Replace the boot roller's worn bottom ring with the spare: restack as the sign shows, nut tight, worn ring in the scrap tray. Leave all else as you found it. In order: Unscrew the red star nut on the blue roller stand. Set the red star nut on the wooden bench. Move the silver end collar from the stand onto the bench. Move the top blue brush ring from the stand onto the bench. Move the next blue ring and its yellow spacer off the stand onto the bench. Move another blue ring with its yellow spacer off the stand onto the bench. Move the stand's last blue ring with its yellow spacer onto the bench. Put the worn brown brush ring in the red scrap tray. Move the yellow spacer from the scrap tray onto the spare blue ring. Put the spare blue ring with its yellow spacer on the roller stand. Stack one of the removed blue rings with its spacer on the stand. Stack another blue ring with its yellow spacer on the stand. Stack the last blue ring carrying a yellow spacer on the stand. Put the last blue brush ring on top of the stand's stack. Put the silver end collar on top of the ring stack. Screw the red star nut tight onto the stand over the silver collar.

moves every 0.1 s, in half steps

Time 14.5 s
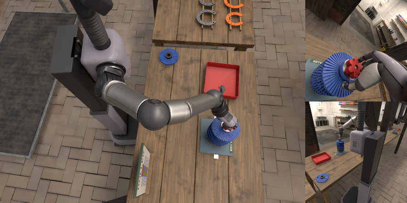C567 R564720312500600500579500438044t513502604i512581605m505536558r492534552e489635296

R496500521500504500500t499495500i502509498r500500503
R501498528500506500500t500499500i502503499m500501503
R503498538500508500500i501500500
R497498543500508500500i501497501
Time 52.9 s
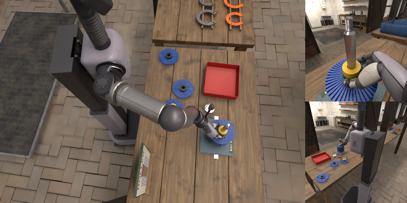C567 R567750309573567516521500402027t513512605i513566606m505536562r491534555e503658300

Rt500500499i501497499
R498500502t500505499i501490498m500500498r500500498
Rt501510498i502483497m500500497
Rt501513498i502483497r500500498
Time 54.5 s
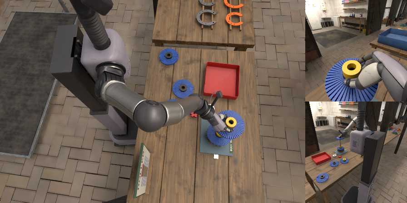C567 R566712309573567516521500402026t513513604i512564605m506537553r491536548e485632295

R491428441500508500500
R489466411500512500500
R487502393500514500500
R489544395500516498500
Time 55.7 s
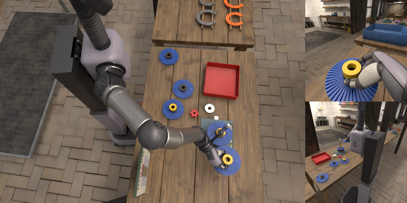C567 R564739271574567498497500400026t513513604i512564605m506537553r491536547e488653285

R491624443500516500500
R491624443500516500500
R492624447500514500500
R491620461500512500500
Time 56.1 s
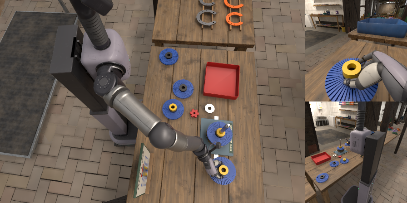C567 R563760261574567491488500401026t513513604i512564605m506537553r491536547e495669288

R493614475
R495592489
R496568497500502500500
R496540500
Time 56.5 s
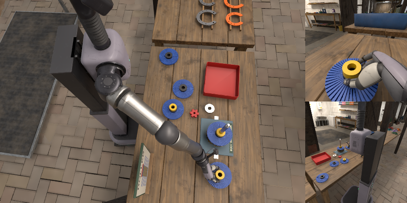C567 R562776258574567489485500401026t513513604i512564605m506537553r491536547e498684294

hold
hold
hold
hold
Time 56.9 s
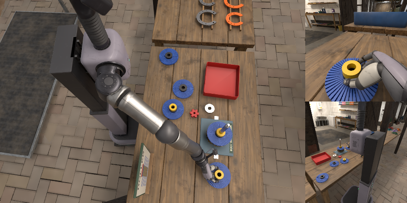C567 R562779258574567488485500401026t513513604i512564605m506537553r491536547e498687295

hold
Rt500508499i501492499
R500498502t499500500i499500500
Rt500499500i500502500
R498494502t500498500i500503500
R488476503t500497500i500504500
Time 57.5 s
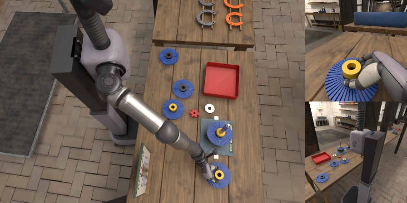C567 R562779258573567489485500401029t513510604i513567605m506537553r491536547e498686295

R477454507t500493500i500508500m500500502r500499502
R469436524500496500500t500491500i500510500m500500505r500499504
R467428546500492500500m500499507r500498505
R477434577500484500500m500499506r500499505
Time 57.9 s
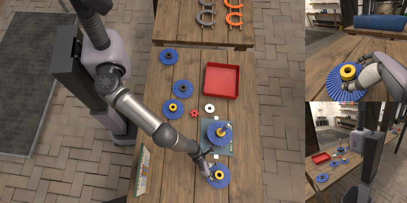C567 R557769262574567490487500401042t513502605i512577605m506536559r491534552e496676290

R486442600500478498500t500499500m500500504r500499504
R494448618500474498500m500500503e493454493
R497452623500472500500
R497452625500472500500
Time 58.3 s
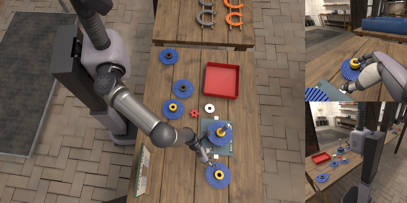C567 R556762278574567499499500400043t513501605i512577605m505536562r491534555e495668288

R497452623500472500500
R498454621500474500500
R501460613500474500500
R511478593500480500500
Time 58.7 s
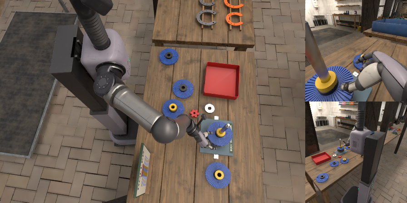C567 R556754300573567512516500401043t513501605i512577605m505536562r491534555e497662291

R525498574500484498500
R540520550
R550536530
R549538518
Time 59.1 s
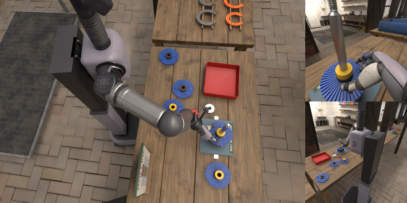C567 R562757308573566515521500402043t513501605i512577605m505536562r491534555e501664297

R542532513
R525520509
hold
hold
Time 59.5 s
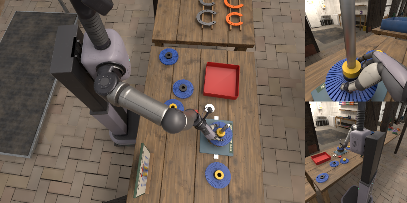C567 R566761309573566516521500402043t513501605i512577605m505536562r491534555e504668301

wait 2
Rt500508500i500492500
Rt500511500i500488500
Rt499511500i500489500
Rt499509500i500488500
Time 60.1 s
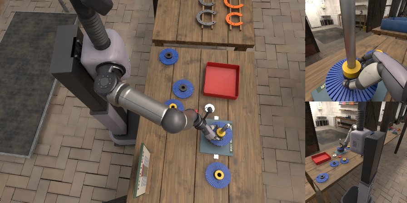C567 R566761309573566516521500402031t513509605i513569605m505536562r491534555e504668301

Rt499508500i500501500
Rt500499500i501497500
R500500502t500505499i501491498m500500498r500500499
Rt500510498i501483497m500500497r500500497
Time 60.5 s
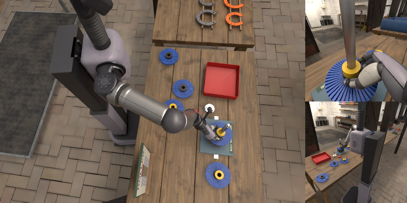C567 R566761309573566516521500402026t513512605i513565605m506536561r491534554e504668301

R500484502t500514498i501484497
R498458502t501516497i502483497m500500497
R498426502t501516497m500500497r500500498
R498402502t501511498i501488498r500500498
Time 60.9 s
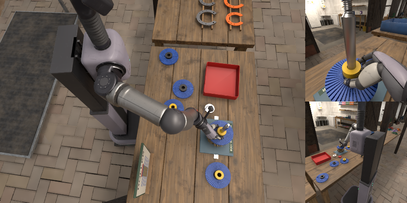C567 R567754309573566516521500402025t513513604i513564605m506536558r491534551e503664299

R498388502t501507499i501492499m500500497r500500498
R498382502r500501498
R498380502i501492499m500500498
R498380502m500501499
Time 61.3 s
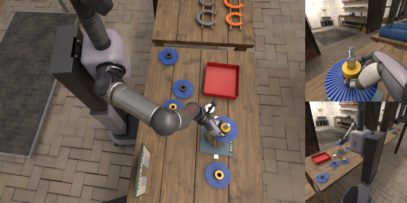C567 R567735309573567516521500402026t513512604i513565605m506536555r491534549e497651295

R498378502t501509499i501490499m500501499r500501499
R498374502t501511499i501489498m500501499e441428481
R493374505t501513499i501487498m500501498r500501498e435432482
R487374506t501514498i501486497
